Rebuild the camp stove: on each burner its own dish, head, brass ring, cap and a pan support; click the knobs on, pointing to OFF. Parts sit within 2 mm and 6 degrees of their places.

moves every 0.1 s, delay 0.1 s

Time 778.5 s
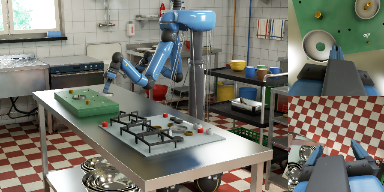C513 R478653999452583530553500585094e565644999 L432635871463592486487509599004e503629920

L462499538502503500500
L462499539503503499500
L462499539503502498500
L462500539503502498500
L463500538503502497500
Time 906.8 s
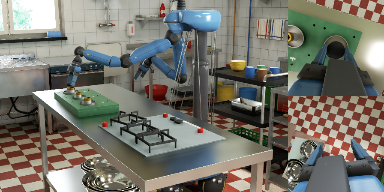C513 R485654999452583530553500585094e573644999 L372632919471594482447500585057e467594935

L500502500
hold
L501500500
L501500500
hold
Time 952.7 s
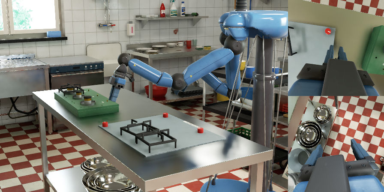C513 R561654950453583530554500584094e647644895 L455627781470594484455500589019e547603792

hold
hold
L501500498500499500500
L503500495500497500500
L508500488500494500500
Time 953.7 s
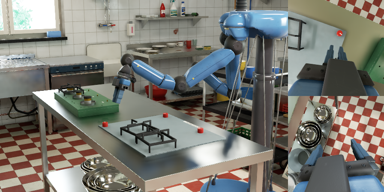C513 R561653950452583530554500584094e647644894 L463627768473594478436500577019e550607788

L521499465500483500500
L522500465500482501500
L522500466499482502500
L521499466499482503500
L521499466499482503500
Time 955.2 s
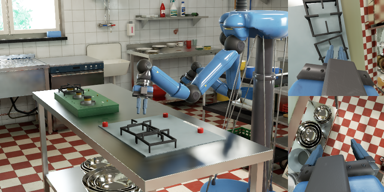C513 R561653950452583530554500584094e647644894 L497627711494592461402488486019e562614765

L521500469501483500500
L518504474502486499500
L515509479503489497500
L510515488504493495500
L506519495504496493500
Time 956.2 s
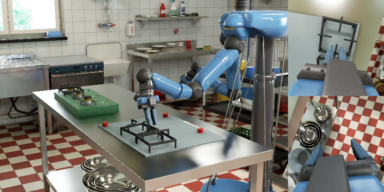C513 R561653950453583530554500584094e647644894 L509636694516594469411500454019e562608754

hold
hold
L499504499
L498508499501501500500
L499511500
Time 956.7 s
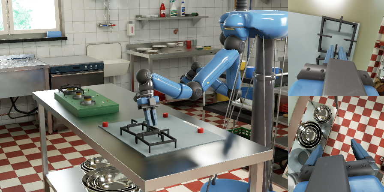C513 R561653950453583530554500584094e647644894 L509637694516594469411500455019e562608754

L500511500
L500511500
L500509500
L500505500
L500502500
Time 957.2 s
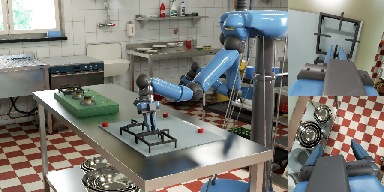C513 R561653950453583530554500584094e647644894 L509642694516594470411501455019e563609755

L500501500
L500500500500500500481
hold
hold
hold
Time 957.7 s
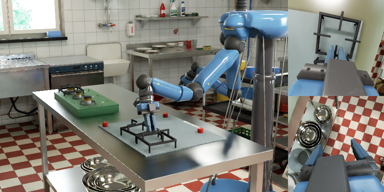C513 R561653950452583530554500584094e647644894 L509643694516594470411500455006e563610755

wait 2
L500497500
L500491500499500501500
L500479500498500503500
L499464499495500505500
L499453499493500509500
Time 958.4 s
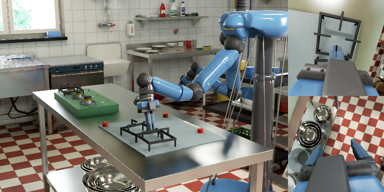C513 R560653950453583531554500584094e647644894 L508639694514594469411498455006e564610755

L498451499491500512500
L498460499491500511500
L498473499493500508500
L499485499496500505500
hold
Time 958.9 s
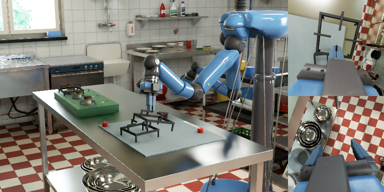C513 R561653950453583530554500584094e647644894 L507617693495590456413475457006e564611755

L500497500
L500498500499500500500
hold
L501498501
hold
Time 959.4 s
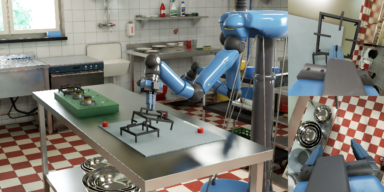C513 R561653950453583530554500584094e647644894 L507617693495590456413474457006e564611755

B501498500
B505493500
B510485501
L499497503498500500500 B516477501
B521469501
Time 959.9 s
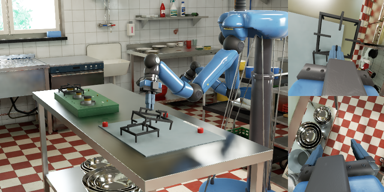C513 R558653955452582531554500584094e644644901 L505617698494590456414473457006e561611761

B526463502
B530457502
B532453502
B535449503
B537447503
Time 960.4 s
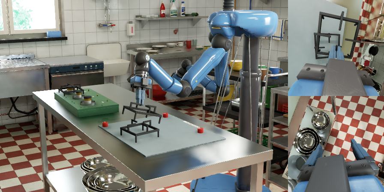C513 R543653981452583530553500585094e630644926 L492617724495589455414473457006e548611787

B538444503
B538444502
B538444503
B537447503
B535449503
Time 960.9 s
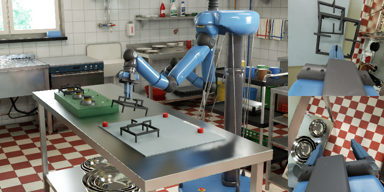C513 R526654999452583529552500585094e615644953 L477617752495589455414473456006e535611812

B532453502
B528458502
B524464501
B520471501
B516478501
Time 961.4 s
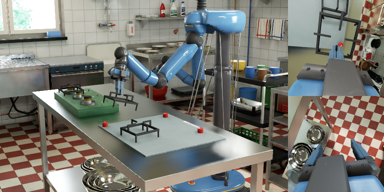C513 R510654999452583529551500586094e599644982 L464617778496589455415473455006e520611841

B511485501
B505493500
hold
hold
hold
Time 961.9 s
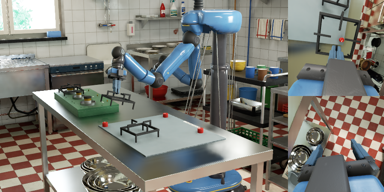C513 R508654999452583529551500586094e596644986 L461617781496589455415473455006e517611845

hold
hold
hold
hold
hold
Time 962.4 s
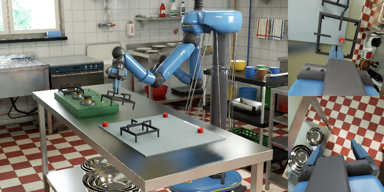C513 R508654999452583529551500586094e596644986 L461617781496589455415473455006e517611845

L500498502499501500500
L498498504499503500500
L494498510499506499500
L491498515500509499500
L487497520499513499500
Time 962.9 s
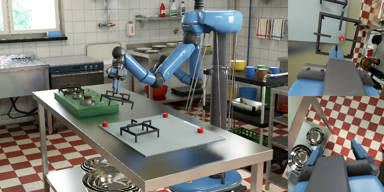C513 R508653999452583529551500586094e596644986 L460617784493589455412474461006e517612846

L485497522499516499500
L484498524499517499500
L484498525499517498500
L484498526500518497500
L484498525500517497500
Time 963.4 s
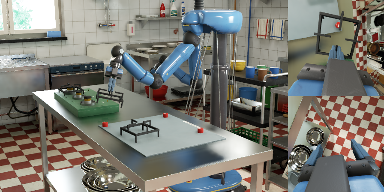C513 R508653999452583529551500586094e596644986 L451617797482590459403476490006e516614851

L484498525499517498500
L484498525499517498500
L484498525499517497500
L484498525498517497500
L485498526498517497500
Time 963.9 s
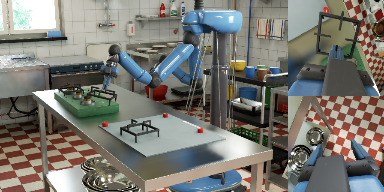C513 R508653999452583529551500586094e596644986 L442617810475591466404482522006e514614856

L485498526498517497500
L484497525498517497500
L485497525498517497500
L485498525498518497500
L485499525498518497500
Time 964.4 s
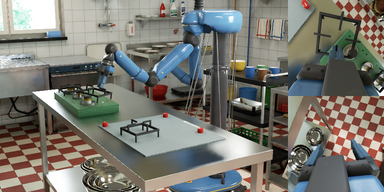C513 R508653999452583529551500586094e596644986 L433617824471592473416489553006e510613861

L485498525498517497500
L485497525498517497500
L486497525498516497500
L487498524498516497500
L488498520498514498500
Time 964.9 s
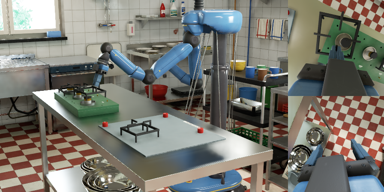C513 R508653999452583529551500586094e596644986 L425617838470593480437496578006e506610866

L490498517498512498500
L493499513499509499500
L495501509499506500500
L497507505499503500500
L499515503499502501500
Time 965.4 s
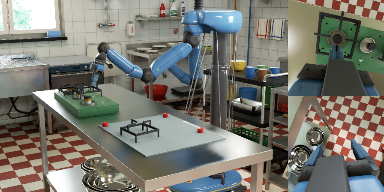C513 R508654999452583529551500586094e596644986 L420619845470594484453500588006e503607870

L500522501500501501500
L501524500
L501516500
L501506501
hold
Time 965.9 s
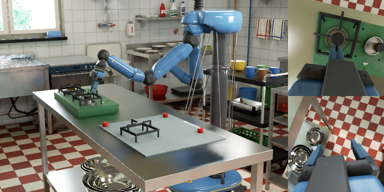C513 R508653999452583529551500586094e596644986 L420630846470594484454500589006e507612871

L501498500
hold
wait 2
L503498502
L504499503499501501500
L503500502
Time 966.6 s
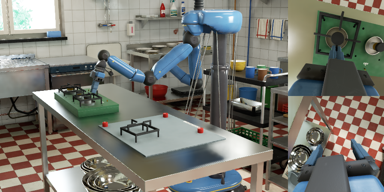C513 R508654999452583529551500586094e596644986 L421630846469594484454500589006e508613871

L502500501
L501501500
L500502500
L501504500
L501505500500500501500
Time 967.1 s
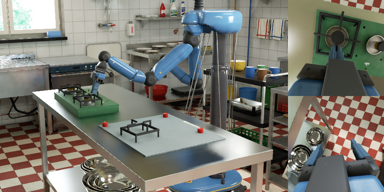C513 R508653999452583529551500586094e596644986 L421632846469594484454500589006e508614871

L501505500
L500504500
hold
L501499501
hold
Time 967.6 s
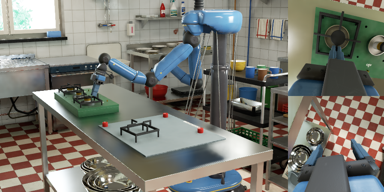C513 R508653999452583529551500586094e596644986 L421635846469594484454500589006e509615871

hold
L500499500500500500513
hold
hold
hold
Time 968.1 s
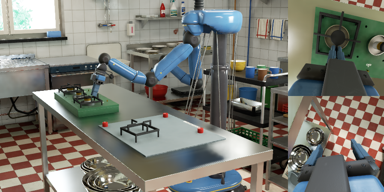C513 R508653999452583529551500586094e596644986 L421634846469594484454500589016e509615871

hold
L501496500
L501490500
L501483499
L502481496
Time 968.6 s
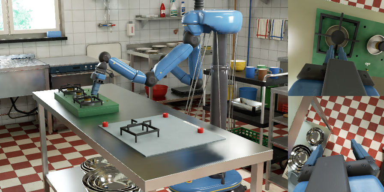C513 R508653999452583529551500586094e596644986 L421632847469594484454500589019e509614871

L508487489
L514495480500499500500
L521499470
L526500461500498500500
L530500457
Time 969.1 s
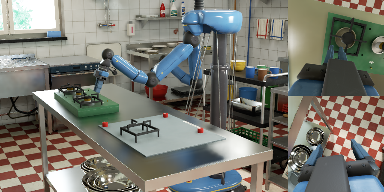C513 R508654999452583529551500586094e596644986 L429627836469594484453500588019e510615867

L531500456500499500500
L531499456500498500500
L531500456500498499500
L531500456500498499500
L530499456500498500500
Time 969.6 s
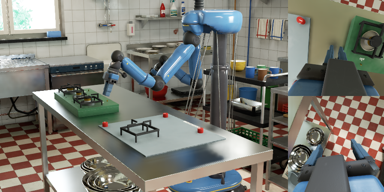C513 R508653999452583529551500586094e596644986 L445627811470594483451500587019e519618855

L530499456
L531500456500498500500
L531500456
L530500456500498500500
L530499456
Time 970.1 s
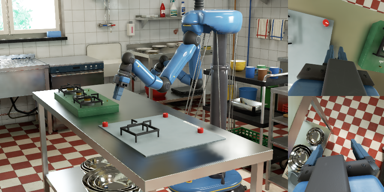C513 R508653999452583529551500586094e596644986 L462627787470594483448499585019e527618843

L531499456499498499500
L531499456499498500500
L531500456500498500500
L531500456500498500500
L530499456500498500500
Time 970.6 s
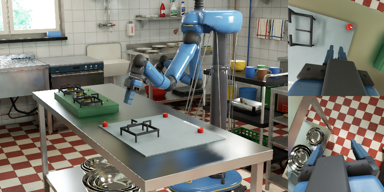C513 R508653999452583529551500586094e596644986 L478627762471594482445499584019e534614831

L530499456
L531500456499498500500
L531500457499498500500
L529500458500498500500
L525503464
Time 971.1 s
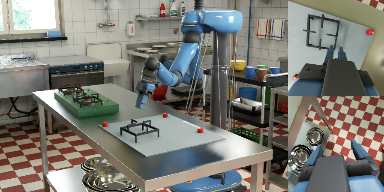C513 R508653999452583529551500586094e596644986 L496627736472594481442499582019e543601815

L520508472499499500500
L512514483
L506517491
L501515497
L500509500
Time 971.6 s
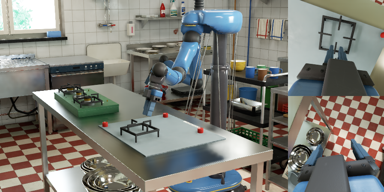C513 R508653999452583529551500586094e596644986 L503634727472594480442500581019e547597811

hold
L500500500
hold
hold
L497501498
L495503497
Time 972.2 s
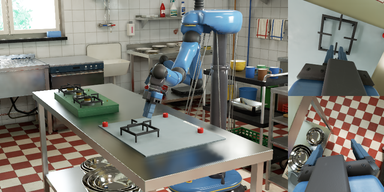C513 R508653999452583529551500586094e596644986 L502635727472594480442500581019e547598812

L496505498
L499507500
L500509500
L501510500
L501509500
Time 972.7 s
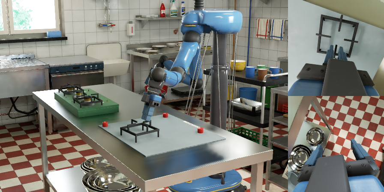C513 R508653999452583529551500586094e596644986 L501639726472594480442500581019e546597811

L500508500
L500505500
L500503501
hold
hold
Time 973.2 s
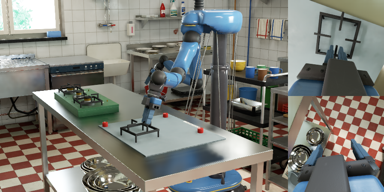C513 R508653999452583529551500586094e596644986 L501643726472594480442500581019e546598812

L500499500500500500481
hold
hold
L500500500
L500499500
L500495501
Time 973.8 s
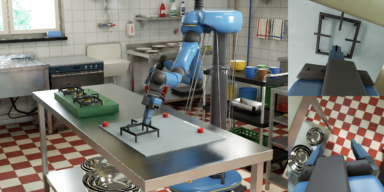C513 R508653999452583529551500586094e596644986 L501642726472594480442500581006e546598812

L499487502
L494472508
L489459516
L485455525
L481456530498501501500
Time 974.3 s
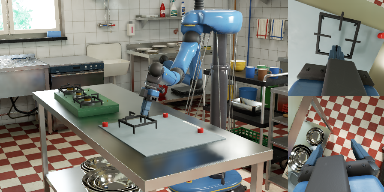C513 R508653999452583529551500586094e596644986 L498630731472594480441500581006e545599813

L478461533496501502500
L476466536496501503500
L474474539496501504500
L472482542495501504500
L471490545495502504500
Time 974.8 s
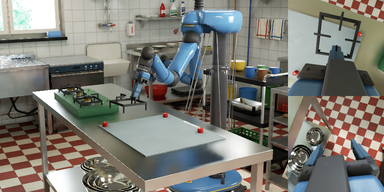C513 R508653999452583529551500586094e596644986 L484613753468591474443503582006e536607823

L470495546496502504500
L470498546498501504500
L470498545499501504500
L470498545499502503500
L471498546499502503500
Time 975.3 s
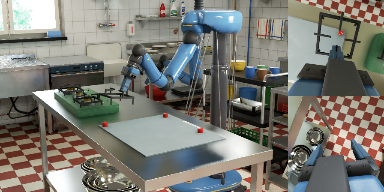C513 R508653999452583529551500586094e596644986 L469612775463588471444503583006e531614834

L471498546
L471498546501501502500
L471497546501502502500
L471498546501502502500
L471498546501502502500
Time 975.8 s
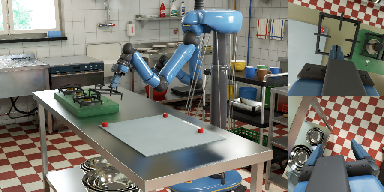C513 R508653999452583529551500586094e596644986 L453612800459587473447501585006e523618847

L472498546501502502500
L472498545502501502500
L471498546502501502500
L471497546501502501500
L472498546501502500500
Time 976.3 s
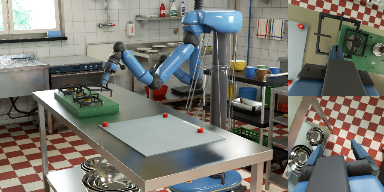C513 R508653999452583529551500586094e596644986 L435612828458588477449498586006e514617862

L472498546502502500500
L473498545502501500500
L473498545502501499500
L472497546501502498500
L473497546501502497500
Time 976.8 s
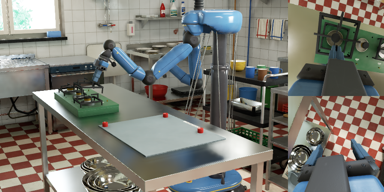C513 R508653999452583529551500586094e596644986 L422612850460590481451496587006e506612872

L474498546501502496500
L474498545501501496500
L475498543501501496500
L478498538501501497500
L481498531500501498500
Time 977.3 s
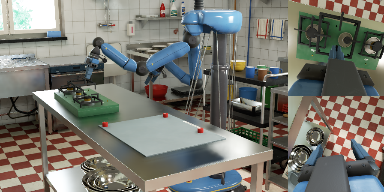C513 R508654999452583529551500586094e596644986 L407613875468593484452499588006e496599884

L486501524
L490506517500501500500
L494517509
L497526504
L500531502
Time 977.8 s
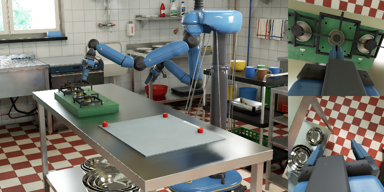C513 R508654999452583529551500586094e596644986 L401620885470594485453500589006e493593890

L501528501
L501517500
L500505500
L501500500
L501499500499500501500
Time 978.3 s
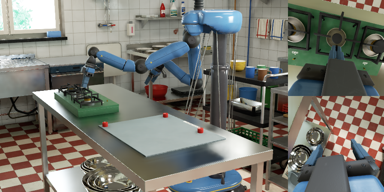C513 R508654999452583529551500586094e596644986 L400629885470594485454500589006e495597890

hold
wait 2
L501497500
hold
L501497500
hold
